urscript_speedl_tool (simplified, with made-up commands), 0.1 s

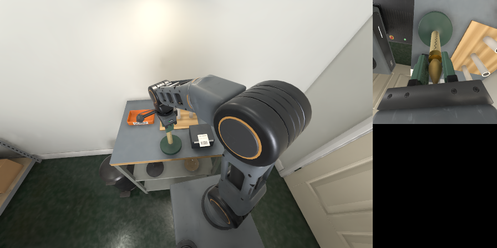R -85 475 366, 0 100 -1, -52 0 86, 28. Base. Camera 652, 0 78 62, 100 0 0

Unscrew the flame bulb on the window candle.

speedl(in_tool([0.000, 0.000, 0.000, 0.00, 0.00, 0.00]), a=5)
rq_move(221)
set_base([0.000, 0.000, 0.00])
